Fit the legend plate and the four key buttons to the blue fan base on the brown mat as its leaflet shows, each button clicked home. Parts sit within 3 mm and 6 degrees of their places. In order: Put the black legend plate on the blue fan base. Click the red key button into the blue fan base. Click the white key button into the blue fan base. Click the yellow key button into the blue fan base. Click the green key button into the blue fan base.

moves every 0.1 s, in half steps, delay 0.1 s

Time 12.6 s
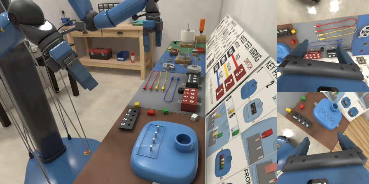C529 R463552358556583491543462418094e358527390 L514554459500600500558500582094e440521476

hold
B501499501
B505498504
B511496509
B516493513
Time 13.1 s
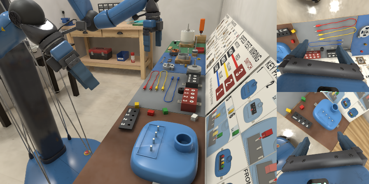C529 R464552358556582491544461419094e359527389 L514554459501600500557500582094e440521476

B520491516
B524490520
B527488523
B530487525
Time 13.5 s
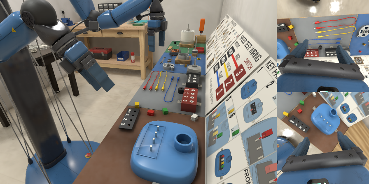C529 R475552355556583494548462421094e367527382 L520554459500600500552500585094e444521472

B532486527
B534486529
B534486529
B534486528
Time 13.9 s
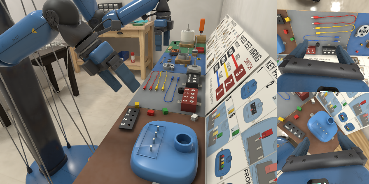C529 R491552353557583499555462426094e381527370 L527554460500600500545500589094e450521466

B533486528
B532487527
B529488524
B525489521
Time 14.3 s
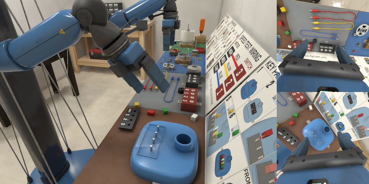C529 R508553351556583504561462431094e397527359 L535554461500600500537500593094e458521461

B521490518
B518492515
B513495511
B507497507
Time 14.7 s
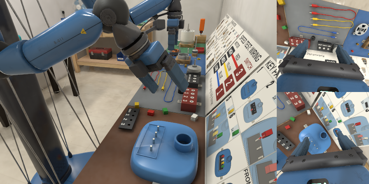C529 R518553351556583507565462434094e408527353 L539554462500600500532500595094e463521458

hold
hold
hold
hold
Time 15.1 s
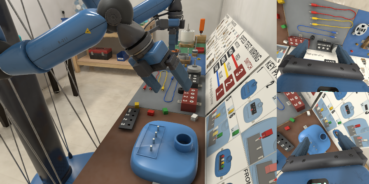C529 R520552352556583507565462435094e410527352 L539554462500600500532500595094e464521458

L501500498
hold
hold
hold
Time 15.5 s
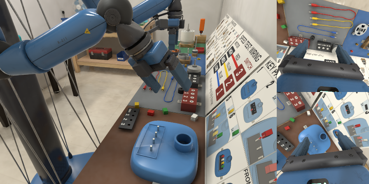C529 R520553351556583507565462435094e410527352 L540554462500600500532500595094e464521458

hold
R497500503500500500474
R491508511
R484518520502496501500
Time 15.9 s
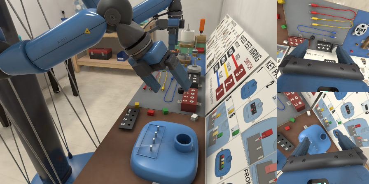C529 R519553352556583507565462435094e410527352 L539554462500600500532500595094e464521458

R470530537505488507500
R457540553507482511500
R450550565509476515500
R445554571511472519500
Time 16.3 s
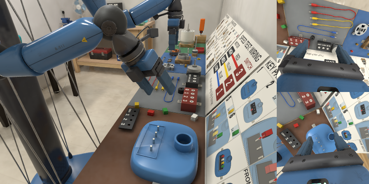C529 R512561361550585516574468440068e405528353 L540554462500600500532500595094e464521458

R443556570509472520500
R443558570509472520500
R446558570508472519500
R449560567508472519500
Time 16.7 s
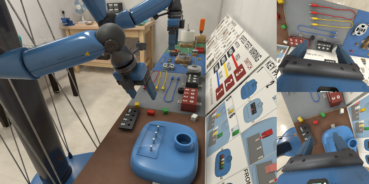C529 R499574377531590531589484456068e402529353 L539554462500600500532500595094e464521458

R453558558508474519500
R461554548506476515500
R470548537504484511500
R479542526502490507500
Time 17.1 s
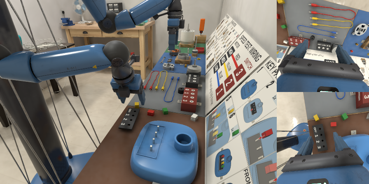C529 R490587389513591539596497474068e403529355 L539554462500600500532500595094e464521458

R486530517
R492518509
R495508503
hold
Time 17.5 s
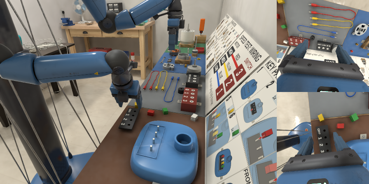C529 R487592393510591540597500477068e403529355 L539554462500600500532500595094e464521458

hold
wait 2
R497506495
R495514491
R496524489
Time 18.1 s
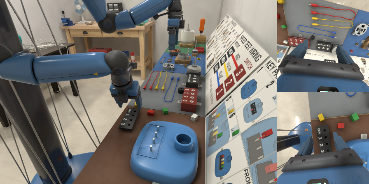C529 R487593392510591540597500477068e403529355 L539554462500600500532500595094e464521458

R495532491
R497534495
R500530497
R501522498
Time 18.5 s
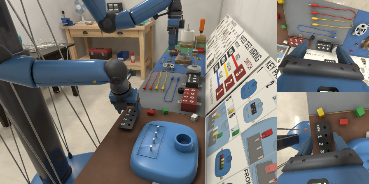C529 R486600391510591540597500477068e403529355 L539554462500600500532500595094e464521458

R500514500
R500506500
hold
hold
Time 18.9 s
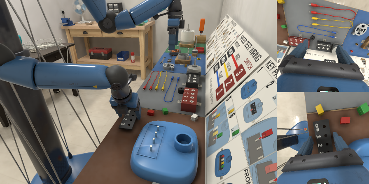C529 R486603390510591540597500477068e404529355 L539554462500600500532500595094e464521458

R499500502502500501472
hold
hold
hold
hold
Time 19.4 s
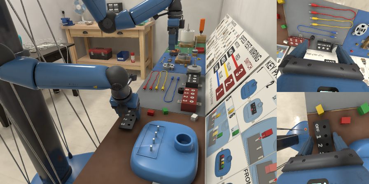C529 R486603391509591540597500477059e404529355 L539554462500600500532500595094e464521458

hold
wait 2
R500486500 L494506488500498500500
R501470498 L486512473502494501500
R502452494 L474520453501482506500
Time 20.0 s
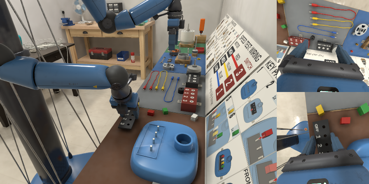C529 R486602391509591540597500477051e404529355 L539555461500600500531500595094e463521457

R504438488 L466530434501468508500
R515434469500502500500 L462538423501454511500
R528440446500504500500 L460540416500446516460
R538460428499506502500 L458540415499444517460
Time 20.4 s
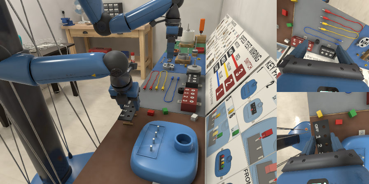C529 R487590387510591540597500476051e402529354 L532561448494600501508500600094e459523453

R544480420499506502500 L456538415496442517460
R545494418500506500500 L456536415495442516500
R544500420498506499500 L457536416493442515463
R538504428 L457540416490442515500
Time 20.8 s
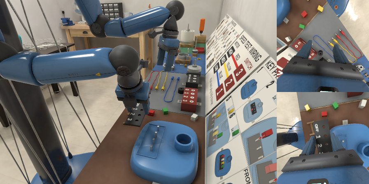C529 R497584370511591540596501472051e410528351 L523570429482598494464500593065e456524449

R532506438498504499500 L459542418489442514500
R525512450500504500500 L460546419488442511500
R517514463 L462550423487444510500
R512512476 L469552434485448509500
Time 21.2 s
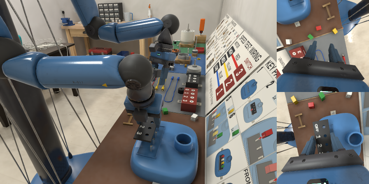C529 R504586356513591540595500469051e418525347 L513580410478595478428499569042e450526447

R507512488498502499500 L476554447488456506500
L482550462490470502500
L487544474494482501500
R498500499 L493532484497492500500
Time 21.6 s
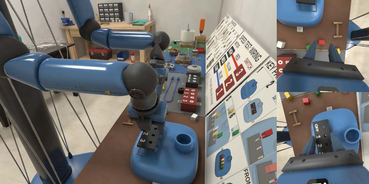C529 R506588352513591539595500468051e421524346 L508591398483592464409499542042e444527448

L495520491
R500500500 L498508496
hold
hold
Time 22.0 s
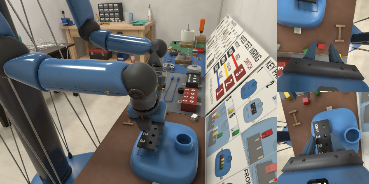C529 R506588352513591539595500468051e421524346 L506597395484591463408500539042e443527447

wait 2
R500500500
R502504501
R502508501500498500500
R500510500
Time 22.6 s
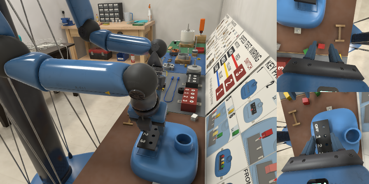C529 R506589352513591539595500468051e421524346 L506596395484591463408500539042e443527447

R500508500 L500500500
R500508500
R500510500
R500510500
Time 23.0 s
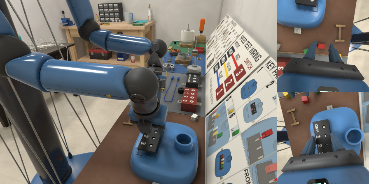C529 R506591352513591539595500469051e422524346 L506597395484591463408500539042e443527447

R500510500
R500510500
R500508500
R500508500
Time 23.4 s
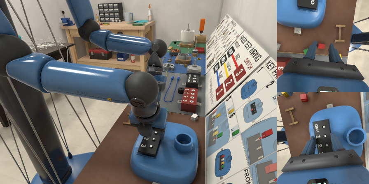C529 R506594352513591539595500469051e422524346 L506597395484591463408500539042e443527447

R498508499
hold
R500500500
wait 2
L500510500500498500500
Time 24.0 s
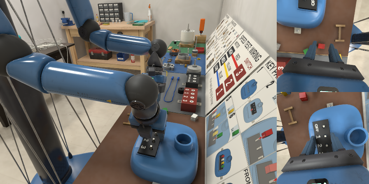C529 R506595352513591539595500469051e423524346 L506597395484591463408500539042e443527447

L502520501
R500498500 L502528501
L502530501
L502526501
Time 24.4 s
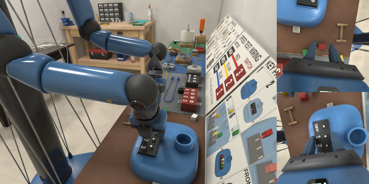C529 R506595352513591539595500469051e422524346 L507601395484591462408500538042e444527447

L502516501
L500508500
hold
hold
